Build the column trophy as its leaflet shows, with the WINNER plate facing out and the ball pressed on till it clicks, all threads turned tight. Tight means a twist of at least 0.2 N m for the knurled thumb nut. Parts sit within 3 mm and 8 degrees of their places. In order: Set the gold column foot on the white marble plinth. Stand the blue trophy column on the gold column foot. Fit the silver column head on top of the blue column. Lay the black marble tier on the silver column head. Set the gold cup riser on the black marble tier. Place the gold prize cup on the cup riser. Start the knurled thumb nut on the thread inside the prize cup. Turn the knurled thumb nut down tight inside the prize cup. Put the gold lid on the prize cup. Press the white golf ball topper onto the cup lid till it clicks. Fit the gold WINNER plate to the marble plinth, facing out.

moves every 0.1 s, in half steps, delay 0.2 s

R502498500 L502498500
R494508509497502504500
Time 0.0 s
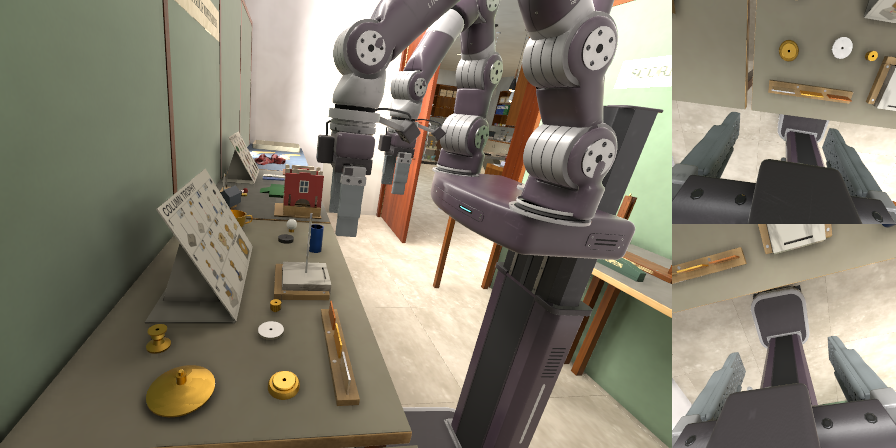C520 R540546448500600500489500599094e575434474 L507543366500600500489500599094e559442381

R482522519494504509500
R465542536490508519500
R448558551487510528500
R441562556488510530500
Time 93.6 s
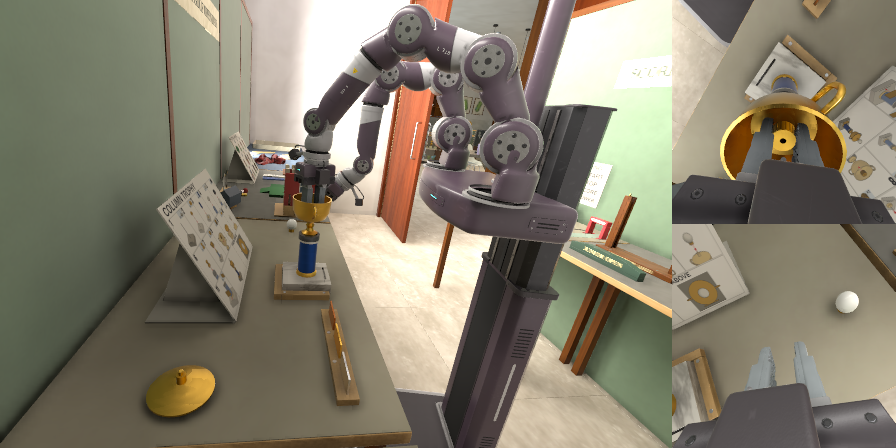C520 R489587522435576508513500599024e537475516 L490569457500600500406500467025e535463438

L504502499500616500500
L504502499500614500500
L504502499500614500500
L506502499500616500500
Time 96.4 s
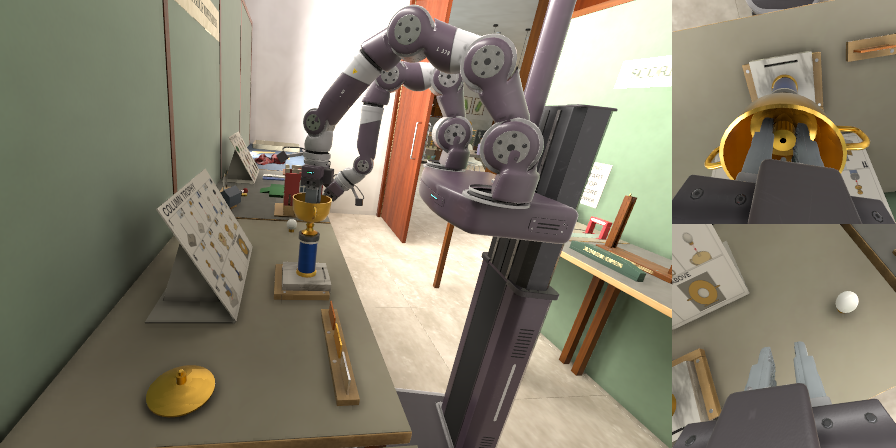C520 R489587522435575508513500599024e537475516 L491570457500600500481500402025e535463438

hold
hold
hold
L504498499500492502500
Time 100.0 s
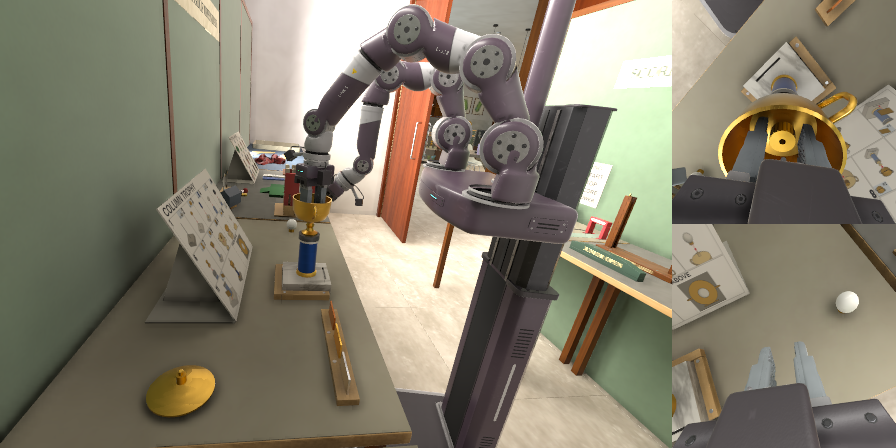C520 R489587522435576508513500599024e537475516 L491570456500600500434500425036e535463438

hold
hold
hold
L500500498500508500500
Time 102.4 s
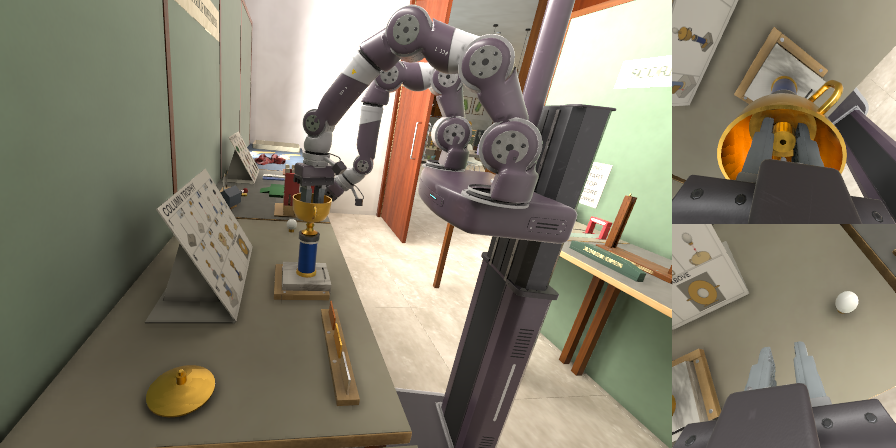C520 R489587522435576508513500599024e538474516 L490570457500600501593500538025e535463438

L505500493498614502500
L503500493500614502500
L503500493500614502500
L501500492500614502500
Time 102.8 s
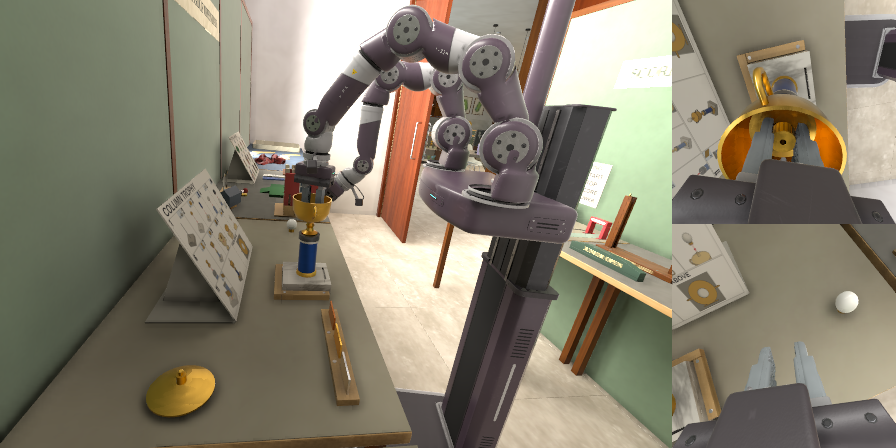C520 R489587522435576508513500599024e538475516 L491570457500600501586500449025e535463438

L501500494500614502500
L501500494500614502500
L501500494500614502500
L501500494500608502500
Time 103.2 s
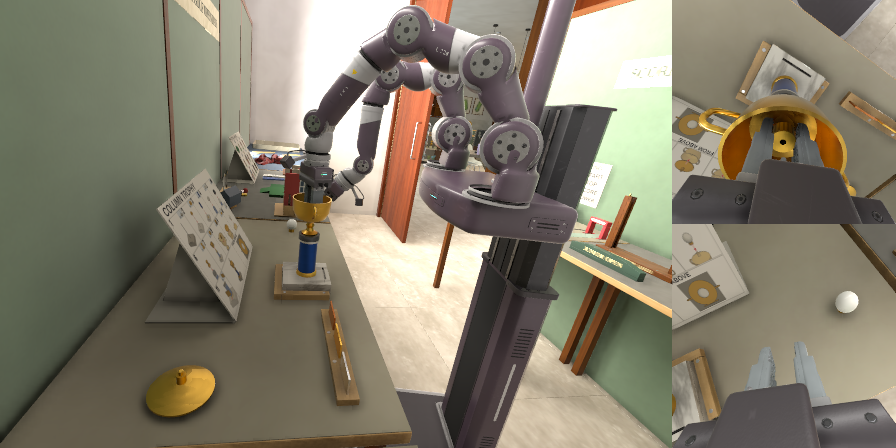C520 R489587522435576508513500599024e537475516 L491570457501600500521500402025e535463438

L499500496500568502500
hold
hold
hold
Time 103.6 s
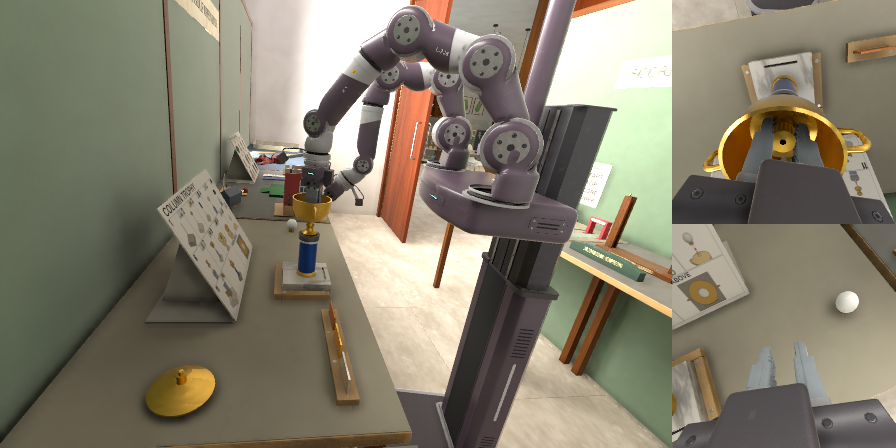C520 R489587522435575508513500599024e537475516 L491570457501600500480500402025e535463438

L501500496500500502511
hold
hold
hold
L502496498500474500500
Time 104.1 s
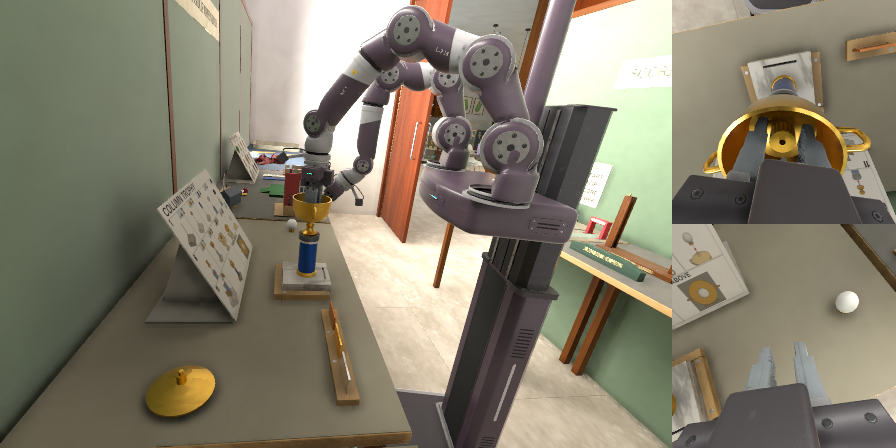C520 R489587522435576508513500599024e537475516 L491571457500600500480500402036e535463438

L502496500500432500500
L502498500500398500500
L502500498500386500500
L502500498500388500500
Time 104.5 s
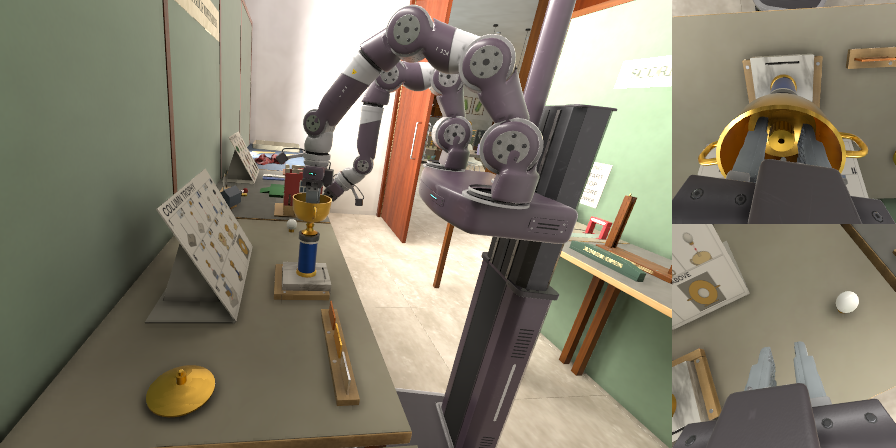C520 R489587522435576508513500599024e537475516 L491570457500600500512500401036e535463438

L502498498500386500500
L502498498500386500500
L502498498500386500500
L502498498500386500500
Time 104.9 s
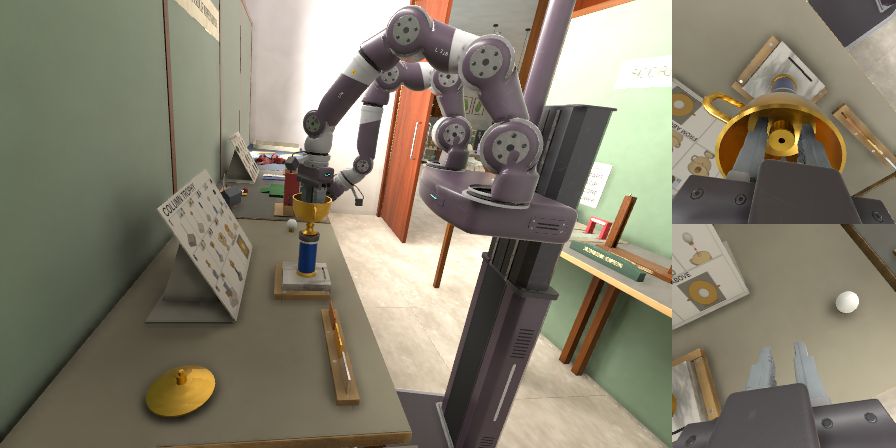C520 R489587522435576508513500599024e537475516 L491570457500600500586500449036e535463438

L502498498500386500500
L502498498500388500500
L502498500500386500500
L502498500500386500500
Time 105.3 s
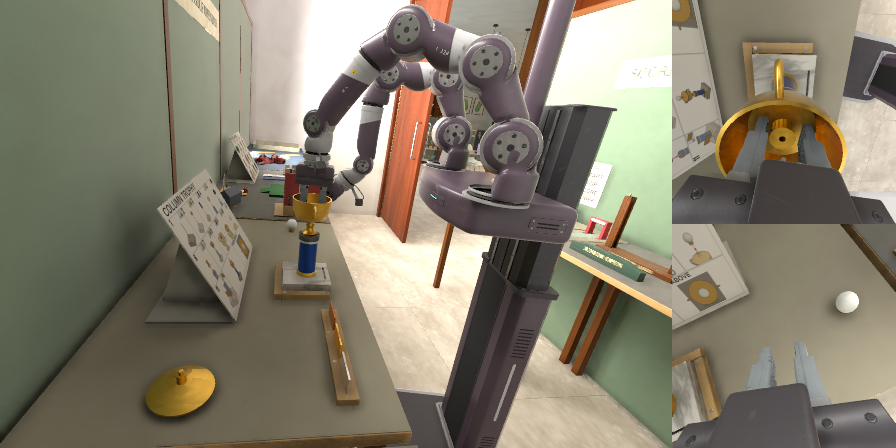C520 R489587522435576508513500599024e537475516 L491570457500600500598500519036e535463438

L502500498500386500500
L502500498502388500500
L502498498502386500500
L500498498500386500500
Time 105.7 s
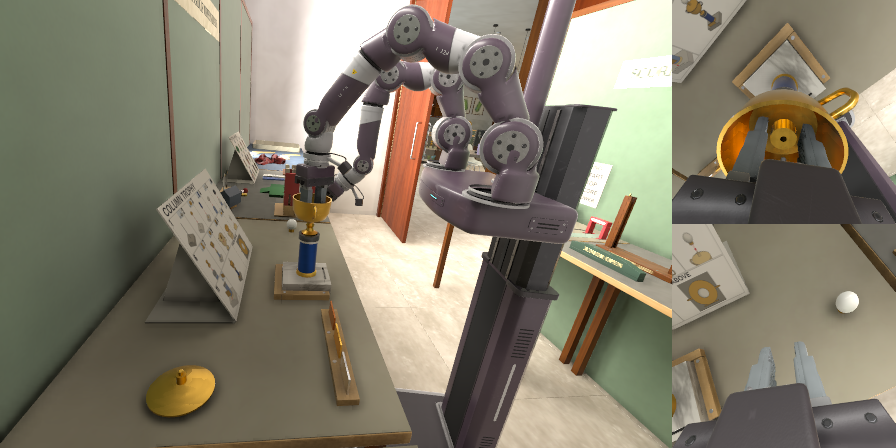C520 R489587522435576508513500599024e537475516 L491570457500600500553500585036e535463438

L502498498500386500500
L502498498500386500500
L502498498500386500500
L502498498500386500500
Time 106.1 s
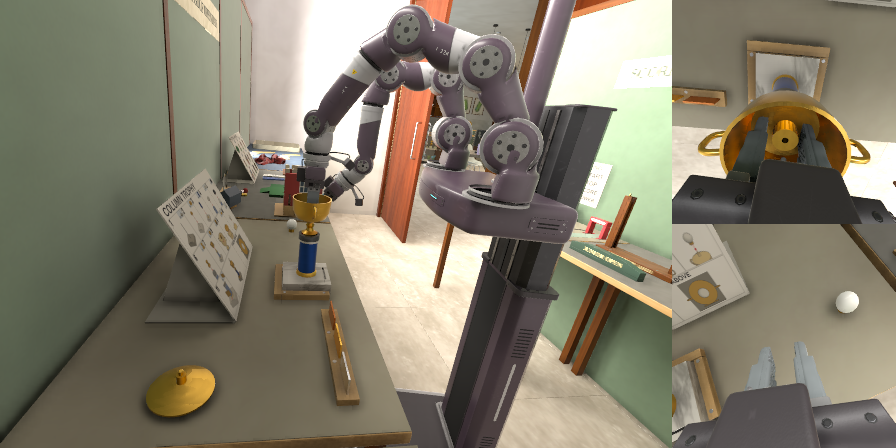C520 R489587522435576508513500599024e538475516 L491570457500600500464500593036e535463438

L502498500502386500500
L502498500502388500500
L502500498500388500500
L502498498500388500500
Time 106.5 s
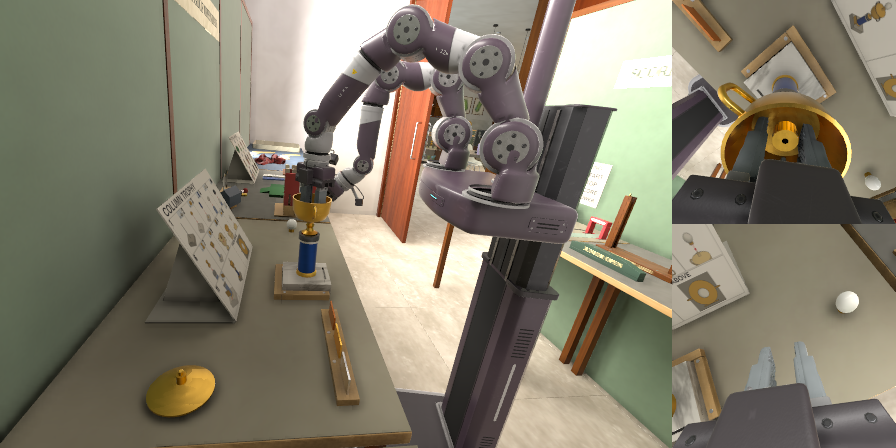C520 R489587522435576508513500599024e538475516 L491570457500600500411500546036e535463438

L502498498500386500500
L502498498500384500500
L502498498500386500500
L500498498500410500500
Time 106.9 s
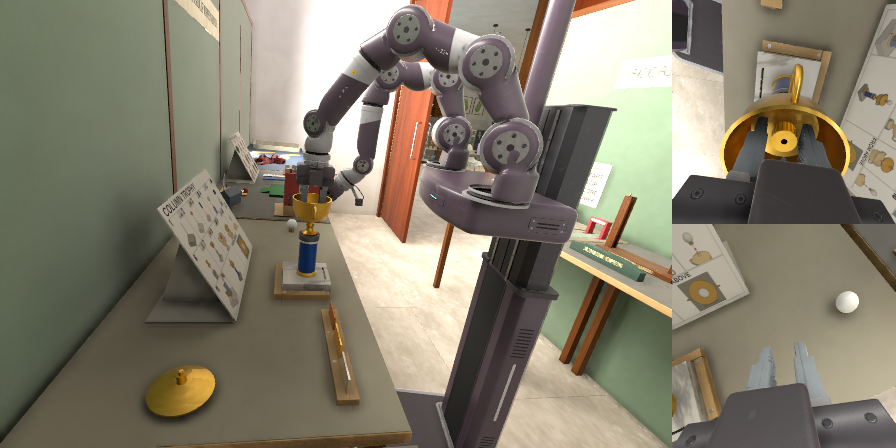C520 R489587522435576508513500599024e537475516 L491570457500600500406500467036e535463438

L500498498500456500500
hold
L502498500500500502500
L502498500500500502464
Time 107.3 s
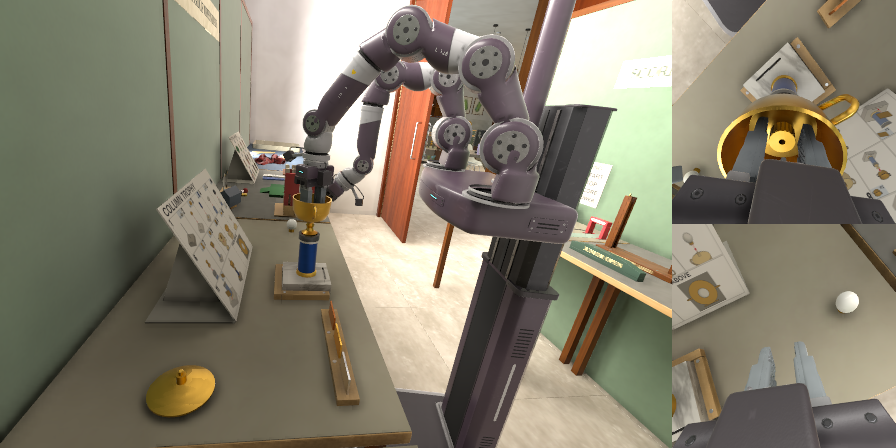C520 R489587522435576508513500599024e538475516 L490570456501600500434500425036e535463438

hold
hold
hold
L502498498500526500500
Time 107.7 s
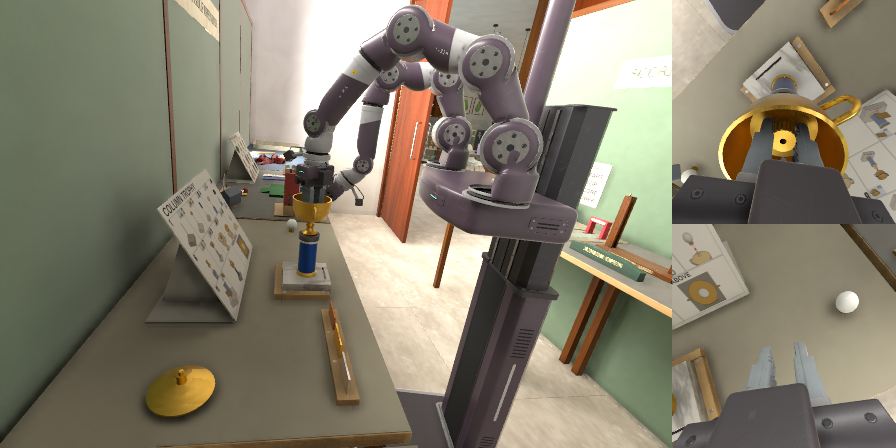C520 R489587522435576508513500599024e537475516 L491570457500600500434500425025e535463438

L502498498500570500500
L502498498500602500500
L502498498500612500500
L502498498500612500500
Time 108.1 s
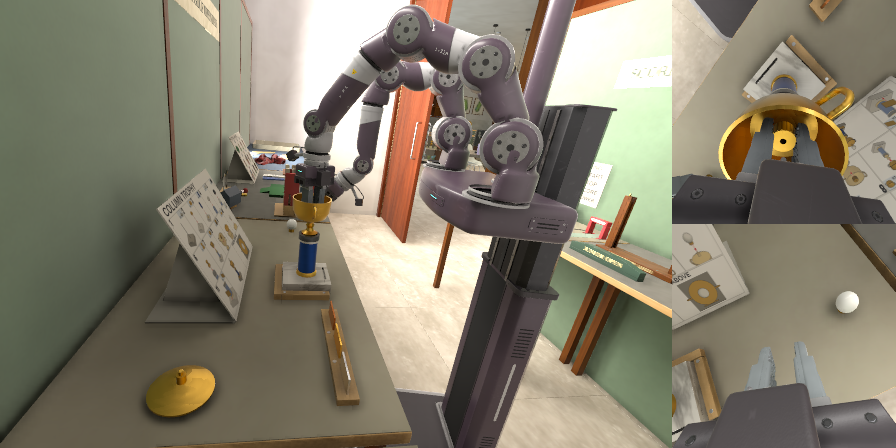C520 R489587522435576508513500599024e537475516 L490570457500600500414500450025e535463438

L504498499500614500500
L504498499500614500500
L504498499500614500500
L504498499500614500500
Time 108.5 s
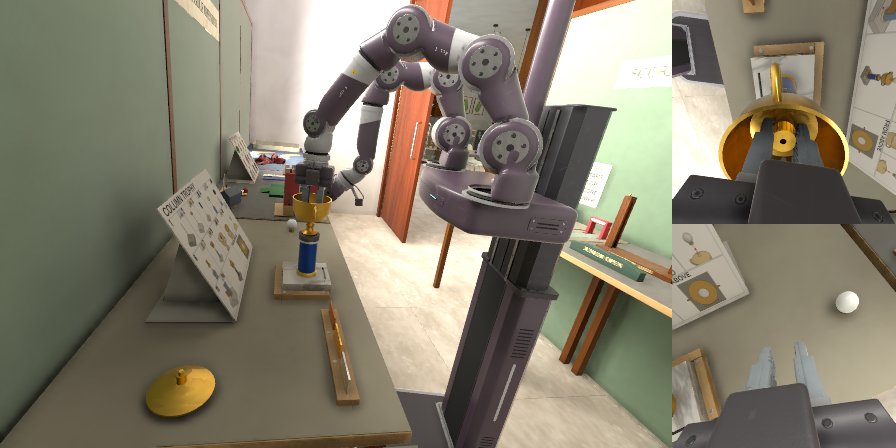C520 R489587522435576508513500599024e538475516 L490570457500600500404500528025e535463438

L505498497500614500500
L505498497500614500500
L507498497500614500500
L507498497500616500500
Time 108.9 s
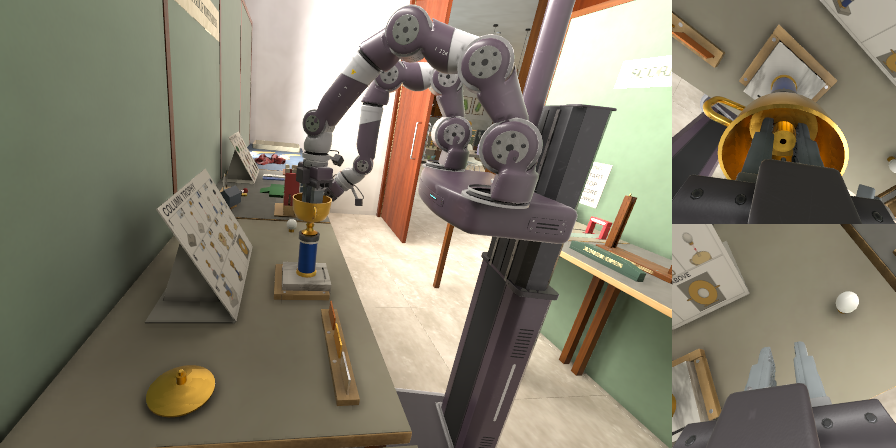C520 R489587522435576508513500599024e538474516 L490570457500600500455500589025e535463438

L507500497500614500500
L507500497500614500500
L507498495500614500500
L505498495500614500500
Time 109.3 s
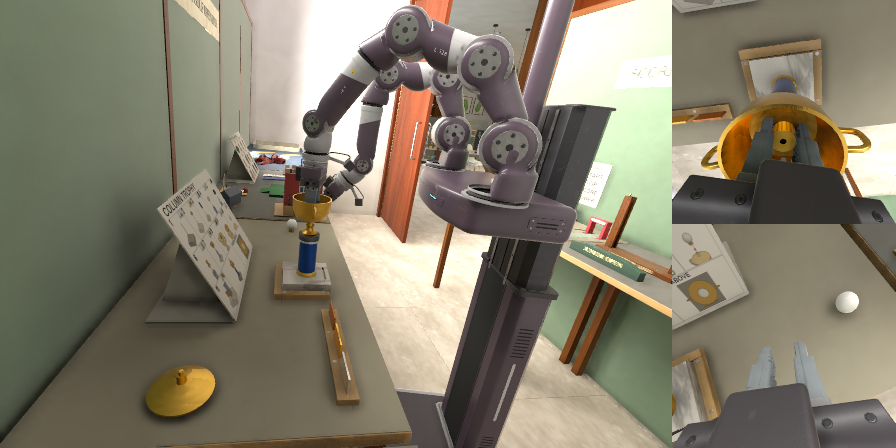C520 R489587522435576508513500599024e538474516 L490570457500600500535500594025e535463438

L505498495500614500500
L505500495500614500500
L505500495500614500500
L505500495500614500500
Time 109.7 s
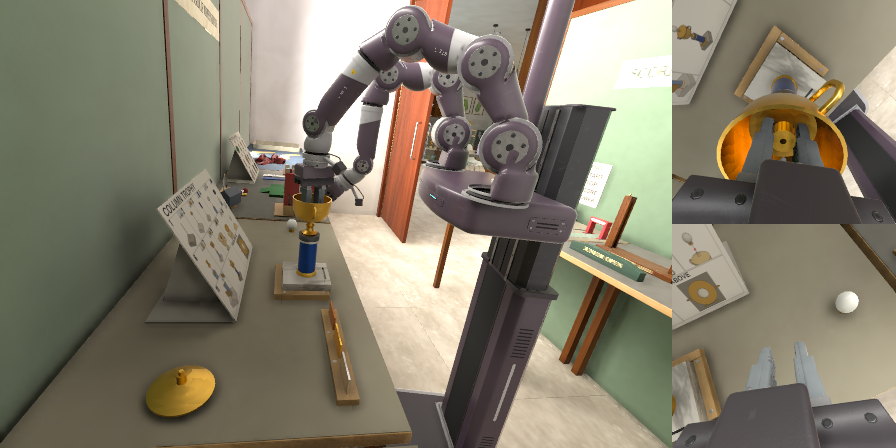C520 R489587522435576508513500599024e538474516 L490570457500600500593500538025e535463438

L505500495500614500500
L503498494500614500500
L503498494500614500500
L503498494500614500500
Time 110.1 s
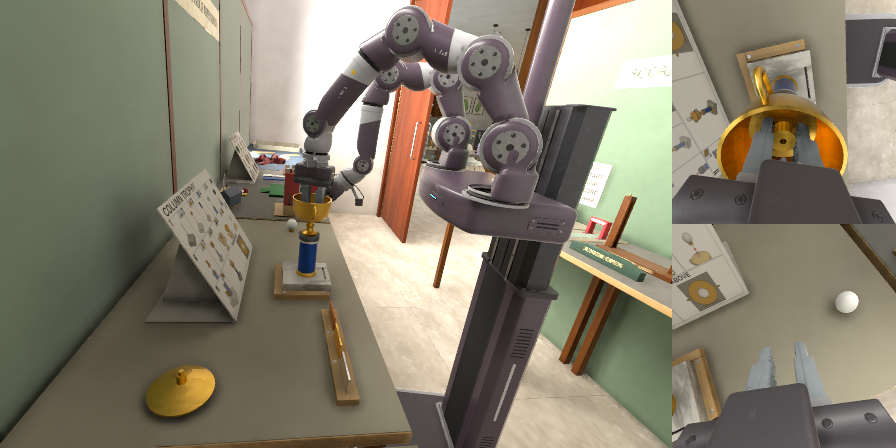C520 R489587522435576508513500599024e538475516 L490570457500600500591499458025e535463438

L503500494500616500500
L503498494502614500500
L503498494502614500500
L501498496500590500500
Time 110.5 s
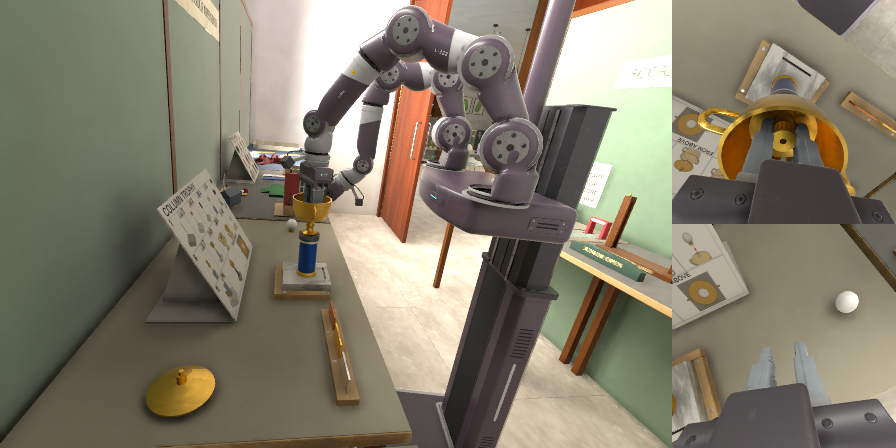C520 R489587522435576508513500599024e538475516 L491570457500600500531499405025e535463438

L501498496500546500500
hold
hold
hold
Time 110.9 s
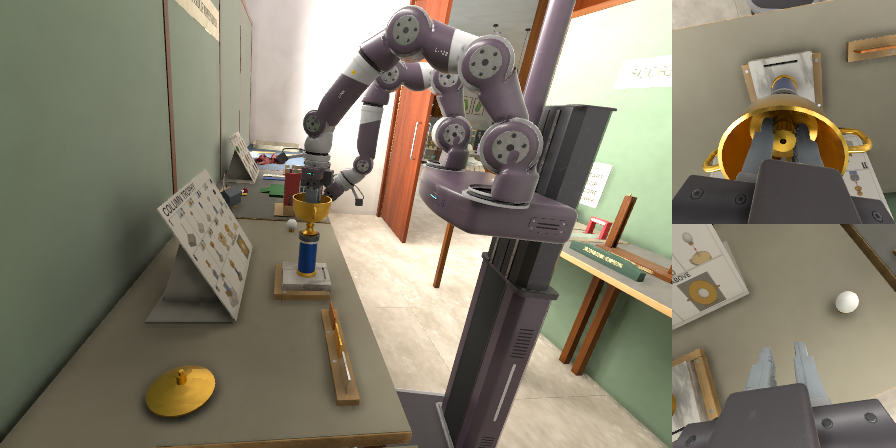C520 R489587522435576508513500599024e538475516 L491571457500600500480500402025e535463438

L503498496500500500511
hold
hold
hold
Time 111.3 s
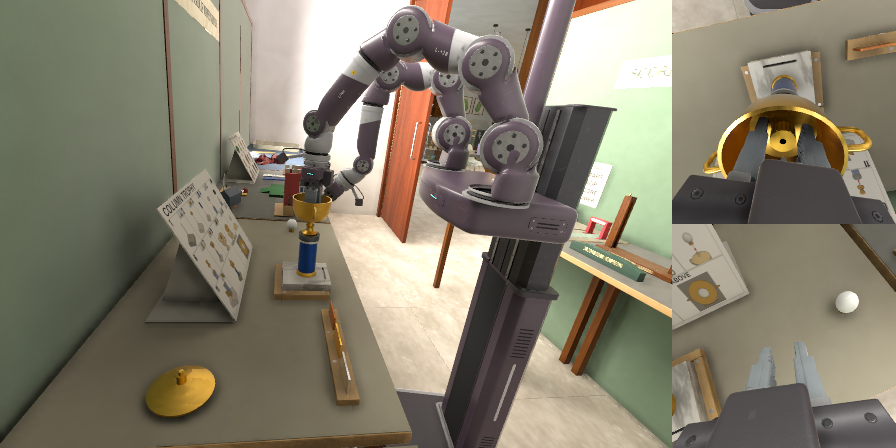C520 R489587522435576508513500599024e537475516 L491570457500600499480500402036e535463438

L502498498500474500500
L502498500500430500500
L500500498500398500500
L502500498500388500500
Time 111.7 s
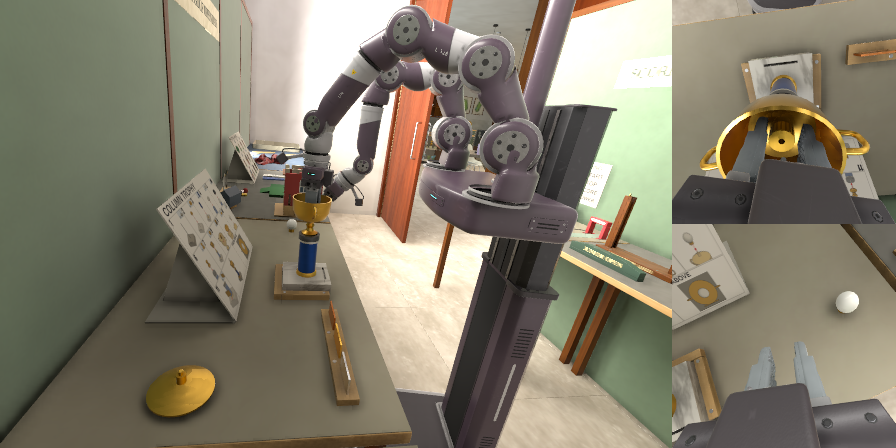C520 R489587522435576508513500599024e537475516 L491570457501600500512500401036e535463438

L502498498500388500500
L502498500500386500500
L502498498500386500500
L502498498500384500500
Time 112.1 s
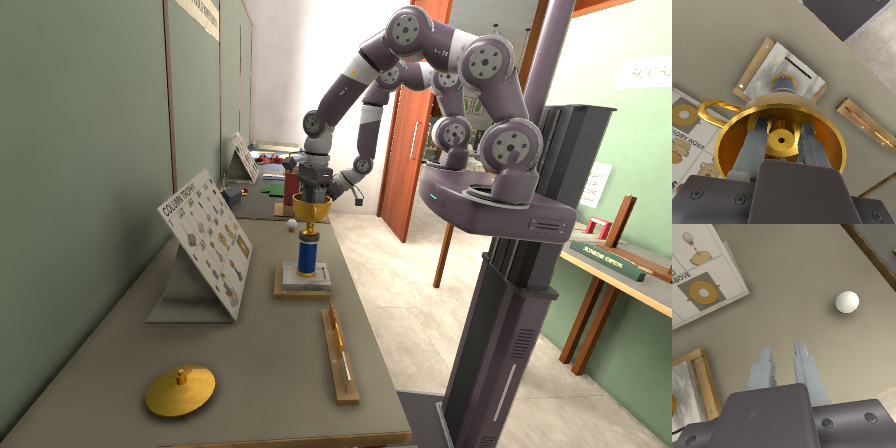C520 R489587522435576508513500599024e537475516 L491571457501600500580500441036e535463438

L502498498500386500500
L502498498500388500500
L502498498500388500500
L502498500500386500500
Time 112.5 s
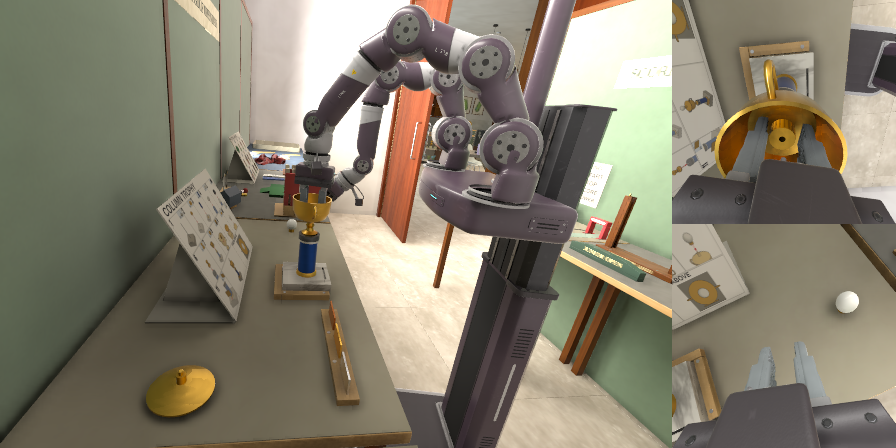C520 R489587522435576508513500599024e537475516 L491571457500600500600500508036e535463438

L502498500500386500500
L502498498500386500500
L502498498500386500500
L502498498500384500500
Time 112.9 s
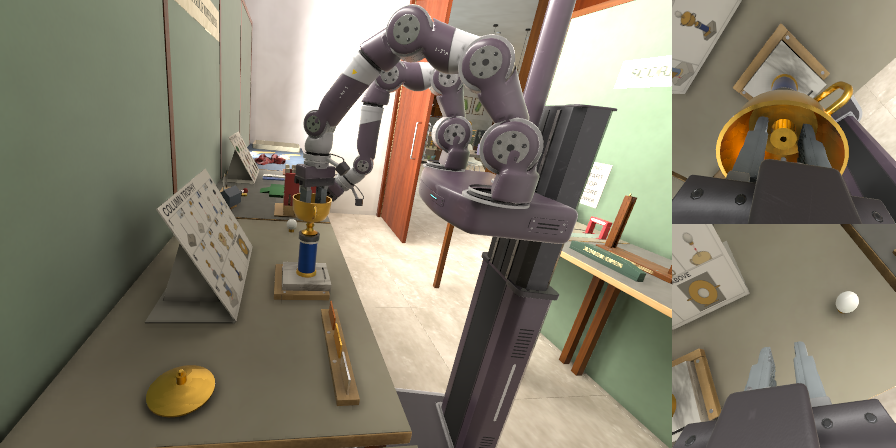C520 R489587522435576508513500599024e537475516 L491570457500600500562500578036e535463438

L500500498500386500500
L500500498502386500500
L502498498502386500500
L502498498500388500500
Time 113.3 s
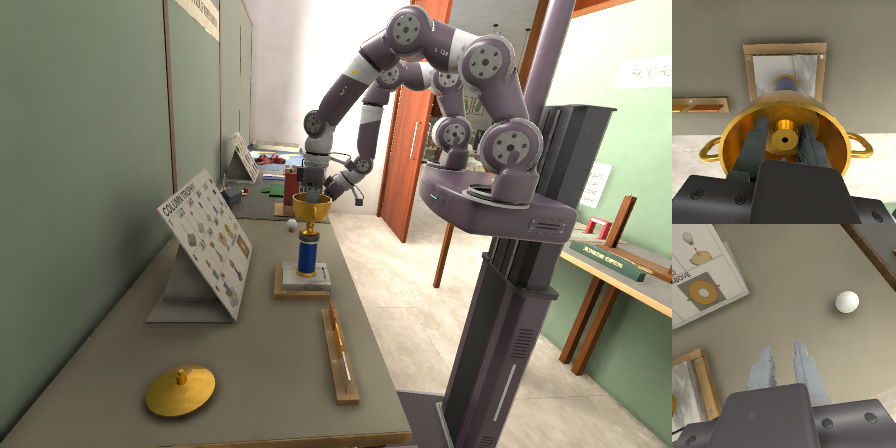C520 R489587522435576508513500599024e538475516 L490571457500600500474500597036e535463438

L502498498500386500500
L502498500500386500500
L502498500502386500500
L502498498502386500500
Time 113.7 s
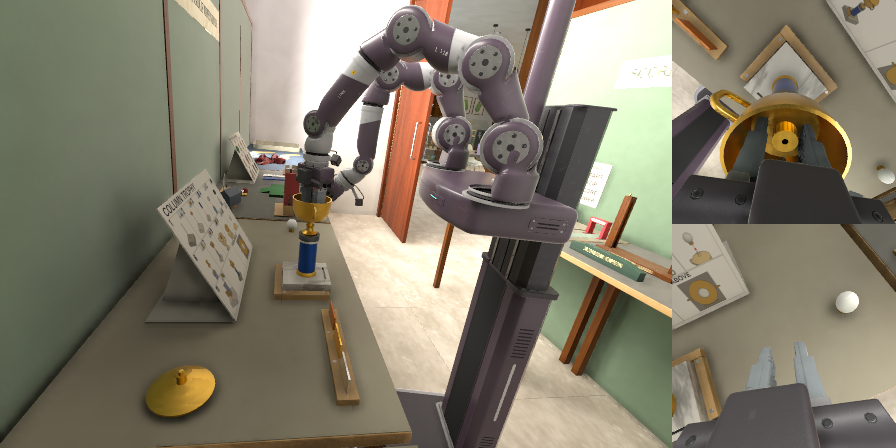C520 R489587522435576508513500599024e538475516 L491571457500600499412500547036e535463438

L502498498500386500500
L502498498500386500500
L502498498500388500500
L502498498500386500500
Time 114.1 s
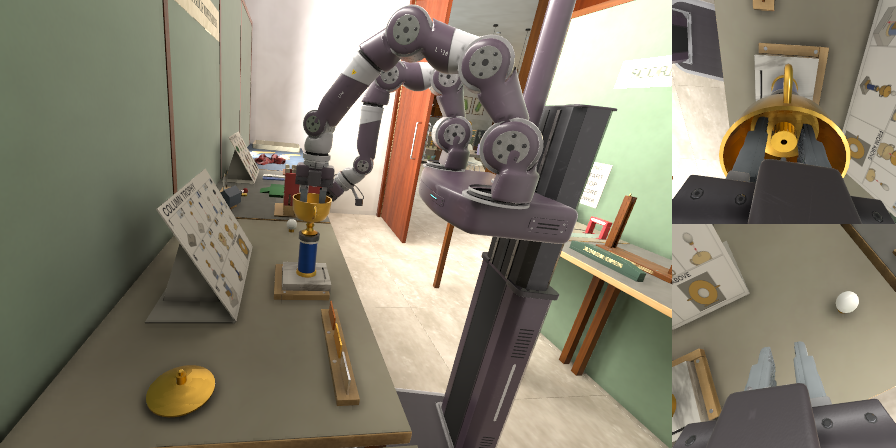C520 R489587522435576508513500599024e538475516 L491571457500600500406500467036e535463438

L502498500500410500500
L502498500500454500500
hold
hold
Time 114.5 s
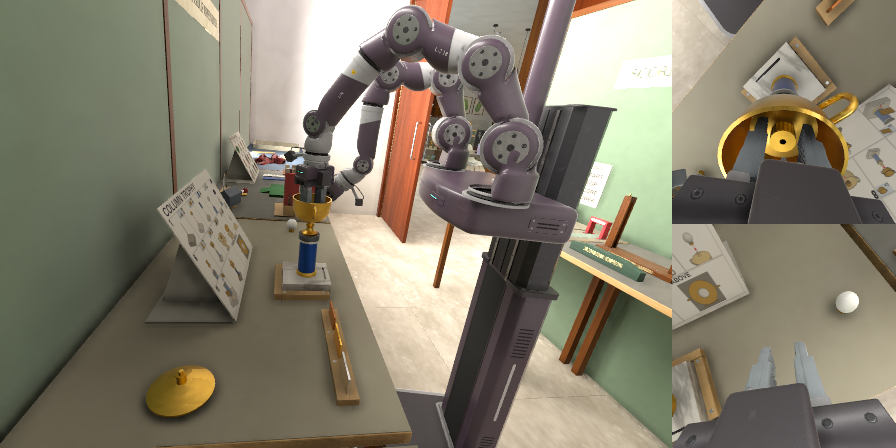C520 R489587522435576508513500599024e538475516 L491570457501600500434500425036e535463438

L502500498500502502464
hold
L502498498500500500500
hold
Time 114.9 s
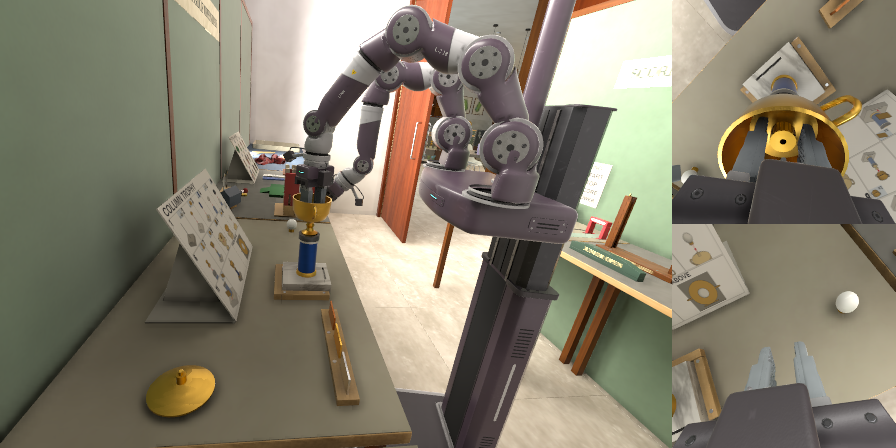C520 R489587522435576508513500599024e537475516 L491571457500600500434500425025e535463438

L502498498500524500500
L502498498500568500500
L502498498500602500500
L502498498500612500500
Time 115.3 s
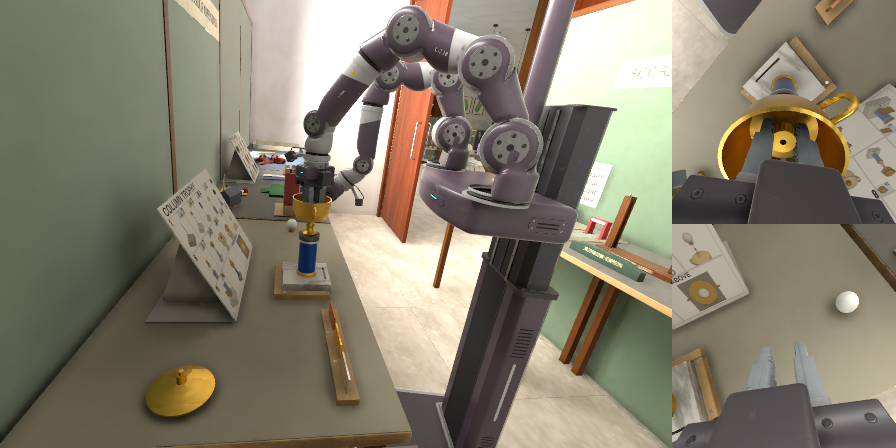C520 R489587522435576508513500599024e538475516 L491571457500600500419500441025e535463438

L502498498500614500500
L502498498500614500500
L504498499500614500500
L504498499500614500500
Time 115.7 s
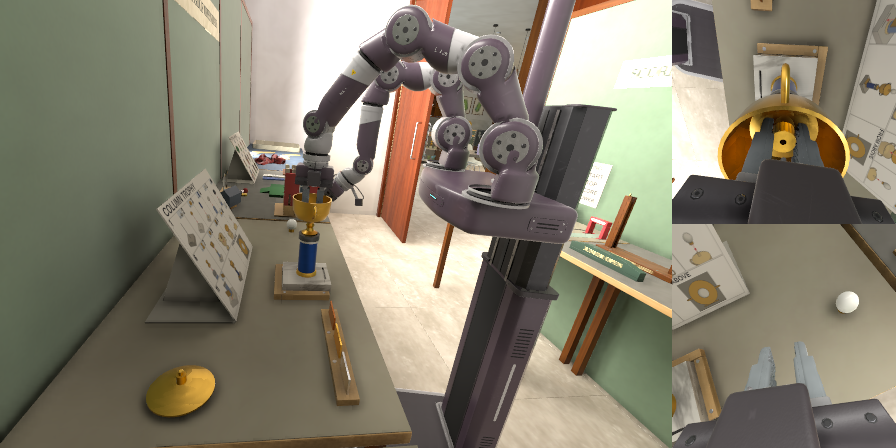C520 R489587522435576508513500599024e538475516 L490571457500600500404500528025e535463438

L504498499500614500500
L506498499500614500500
L506498499500614500500
L507498497500614500500
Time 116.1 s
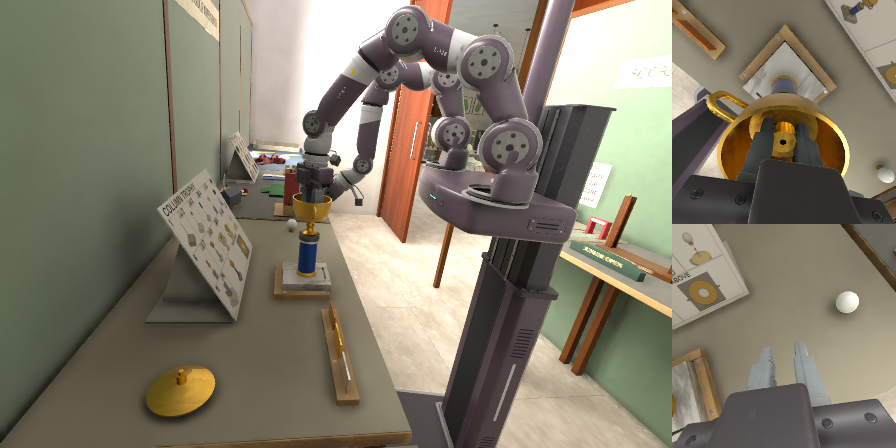C520 R489587522435576508513500599024e538474516 L490571457500600500447500585025e535463438

L507498497500616500500
L507498497500614500500
L507498495500614500500
L505498495500614500500
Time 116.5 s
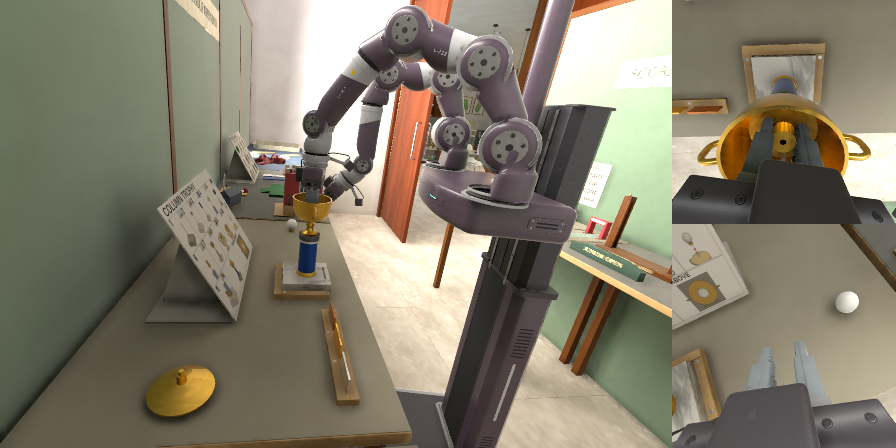C520 R489587522435576508513500599024e538474516 L490571457500600500525500597025e535463438

L505498495500614500500
L505498495500614500500
L505498495500616500500
L505498495500612500500
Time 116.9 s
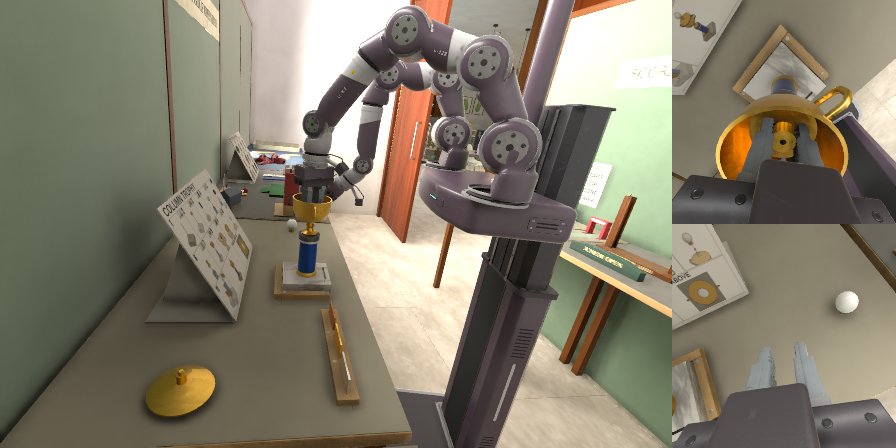C520 R489587522435576508513500599024e538474516 L490571457500600500593500537025e534463438

L505498495500612500500
L503498494500614500500
L503498494500614500500
L503498494500614500500
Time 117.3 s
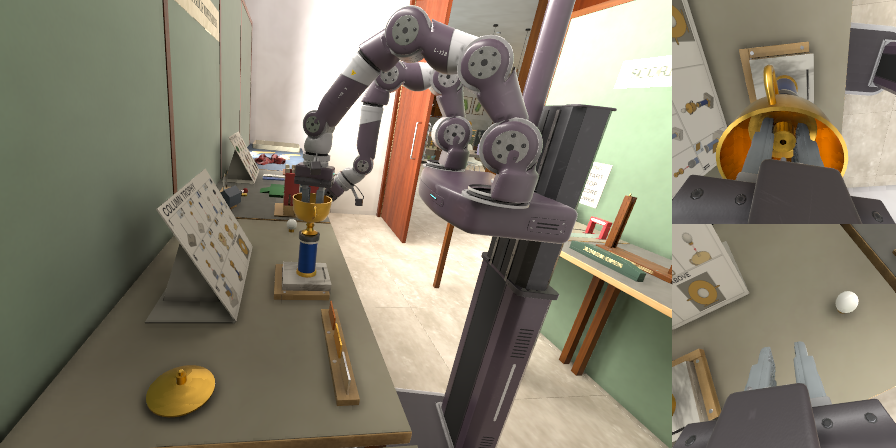C520 R489587522435576508513500599024e538475516 L491571457500600500594500467025e535463438

L503498494500614500500
L501498494500614500500
L501498494500614500500
L501498494500614500500
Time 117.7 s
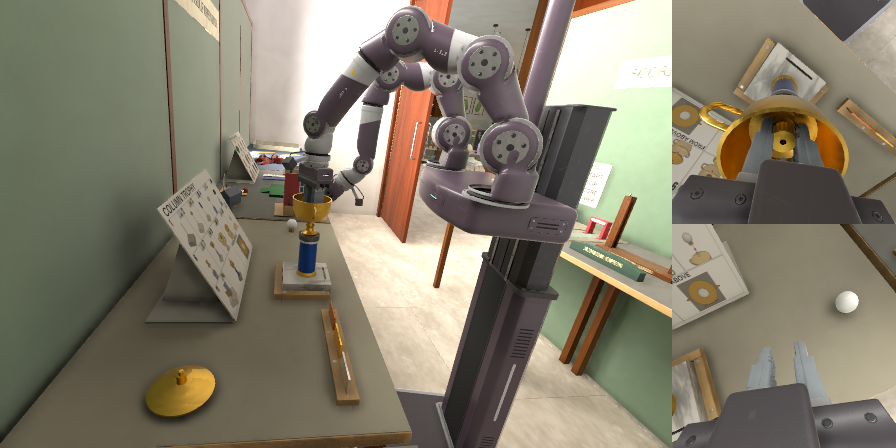C520 R489587522435576508513500599024e538475516 L491571457500600500540499408025e535463438

L501498496500590500500
L501498496500546500500
hold
hold
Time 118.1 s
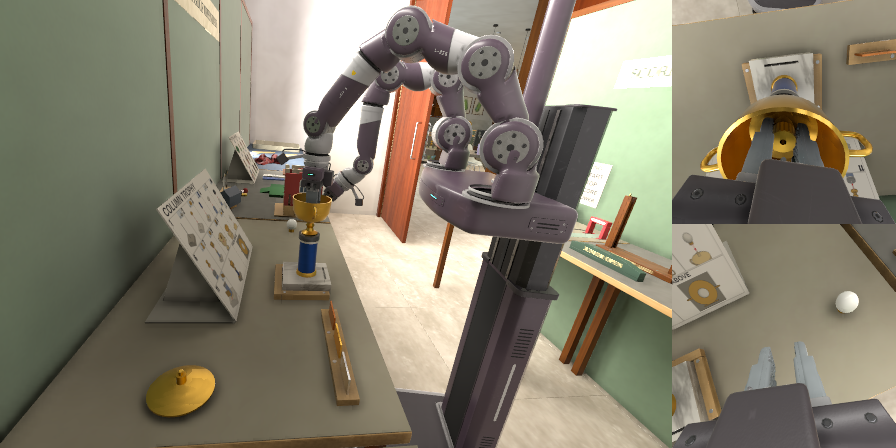C520 R489587522435576508513500599024e537475516 L491571457500600499480500402025e535463438

L501498496500500500511
hold
hold
hold
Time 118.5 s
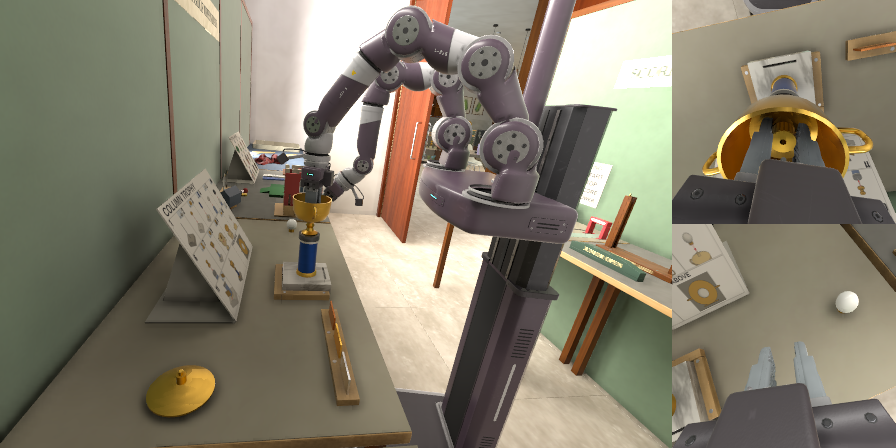C520 R489587522435576508513500599024e537475516 L491571457500600499480500402036e534463438

L502498498500492500500
L502498500502454500500
L502498500502414500500
L502498498500394500500
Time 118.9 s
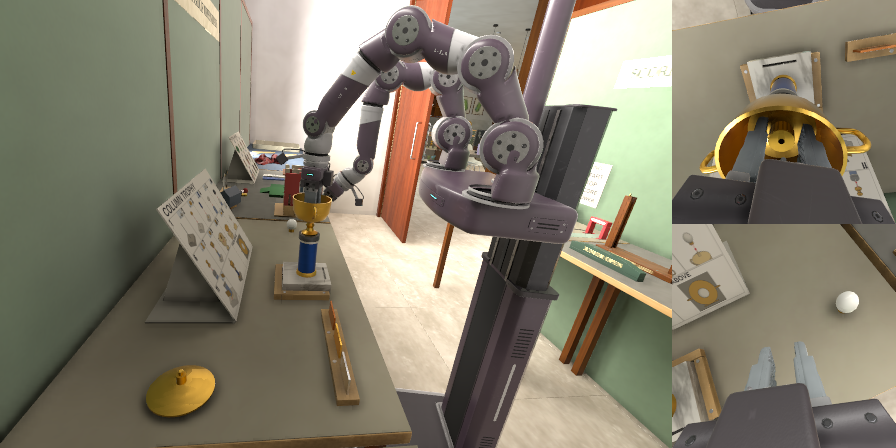C520 R489587522435576508513500599024e537475516 L490571457500600500501500400036e534463438

L502498498500390500500
L502498498500390500500
L502498498500388500500
L502498498500390500500
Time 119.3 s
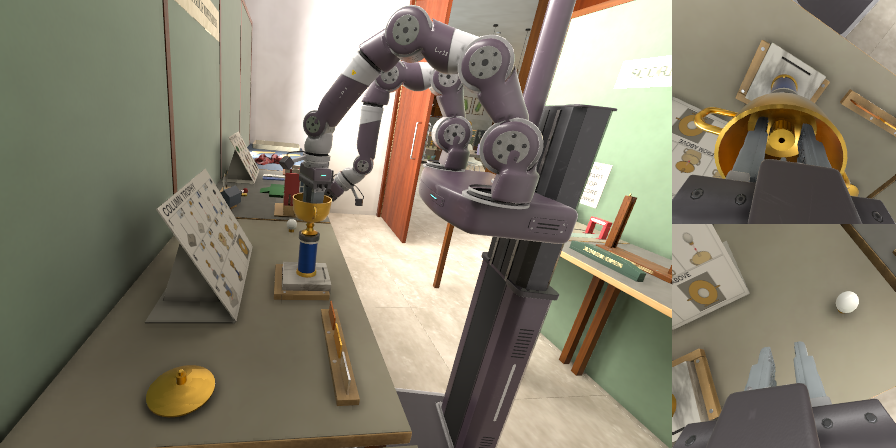C520 R489587522435576508513500599024e537475516 L491571457500600500572500431036e535463438

L502498498500390500500
L502498498500390498500
L502498500500390498500
L502498500500390500500
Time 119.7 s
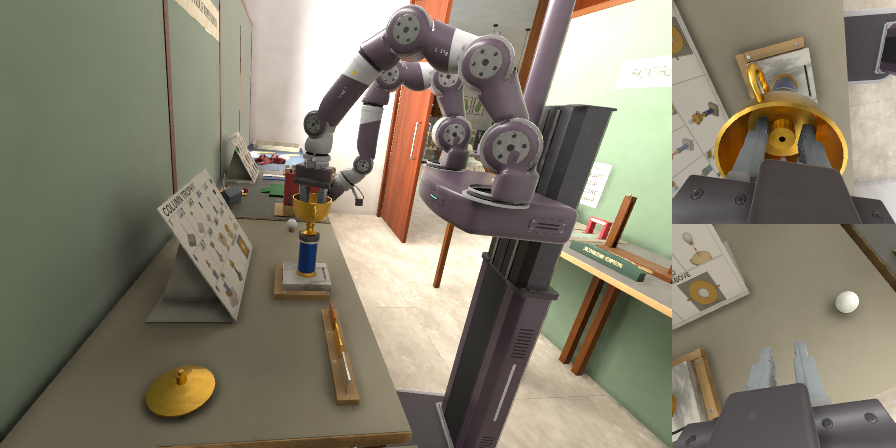C520 R489587522435576508513500599024e537475516 L491571457500600500600500493036e535463438

L502498498500390500500
L502498498500388500500
L502498498500390500500
L502500498500390500500
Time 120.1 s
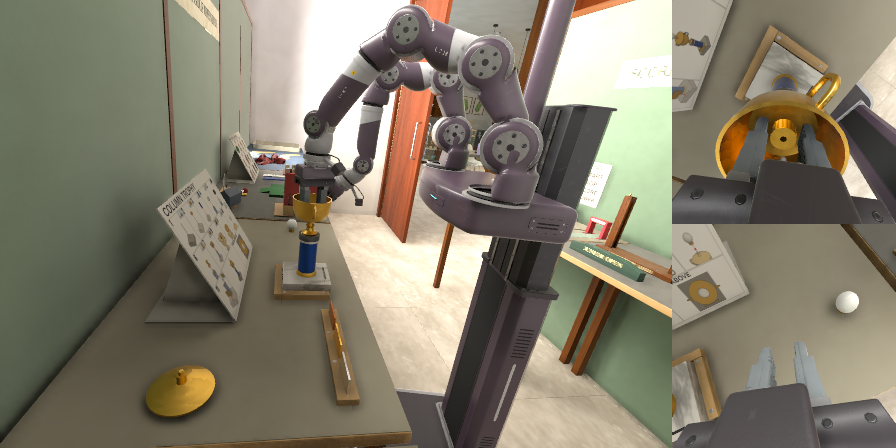C520 R489587522435576508513500599024e537475516 L491571457500600500575500566036e535463438

L502500498500390500500
L502498498500390500500
L502498500502388500500
L502498498502390500500
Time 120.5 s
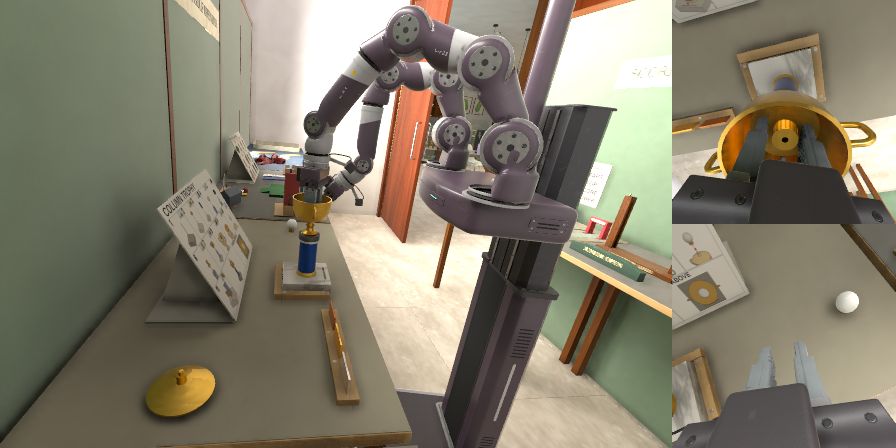C520 R489587522435576508513500599024e538475516 L491571457500600500495500600036e535463438

L502498498500388500500
L500498498500390500500
L500498500500390500500
L502498498502390500500
